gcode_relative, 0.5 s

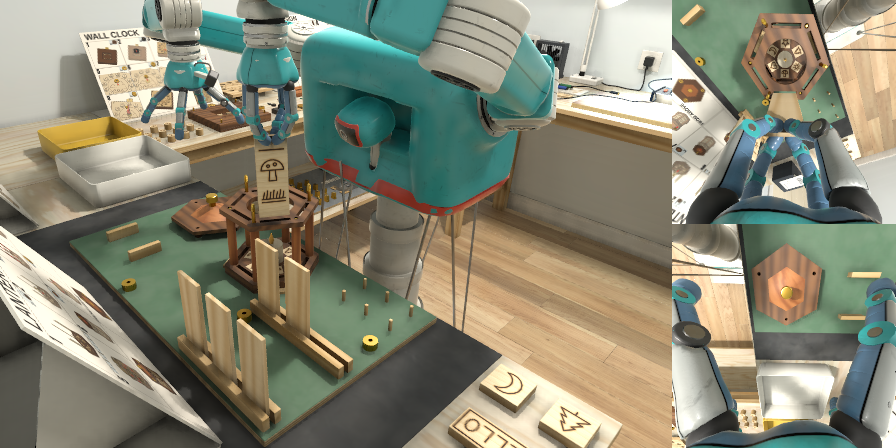R 364 -240 206, -1 0 -100, 72 -69 -1, 126, tips 0 -94 108, 94 0 109, 0 92 111, -94 0 109. L 408 75 277, 2 3 -100, -96 -29 -2, 6, tips 0 9 123, 10 0 122, 0 -10 123, -11 0 122. Base. Camera 836 662 524, -61 -63 -48, -73 68 2

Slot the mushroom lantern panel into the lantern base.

T1 G91 G1 X0.0 Y-0.3 Z0.3
T2 G91 G1 X0.1 Y-0.2 Z-10.4 A0.0 B0.0 C0.0 S0.0
T2 M100 (thumb) 0.0 -1.0 0.0
T2 M100 (index) 0.0 1.0 0.0
T2 M100 (ring) 0.0 1.0 0.0
